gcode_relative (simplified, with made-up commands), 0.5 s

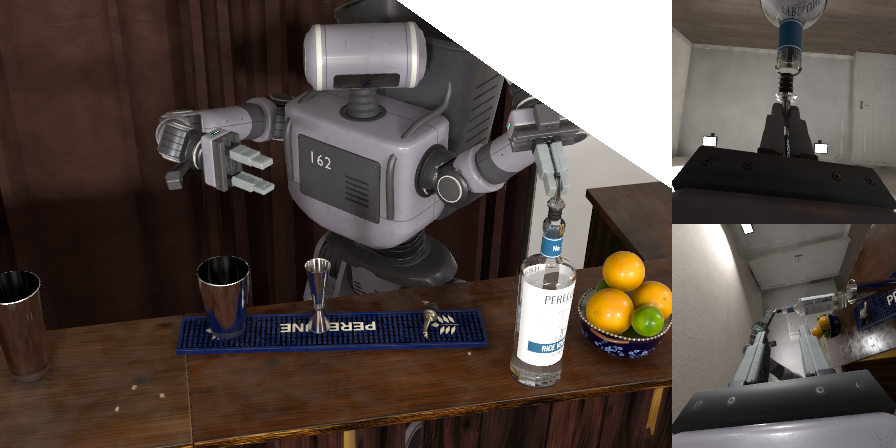R 518 138 269, -2 100 1, 0 1 -100, 38. L 392 614 360, 56 61 -56, -70 71 9, 8. Camera 1550 1139 1061, -66 -54 -53, -63 78 -1

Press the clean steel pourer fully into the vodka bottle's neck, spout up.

T2 G91 G1 X0.3 Y-0.1 Z-12.0 A0.0 B0.3 C0.0 S0.3
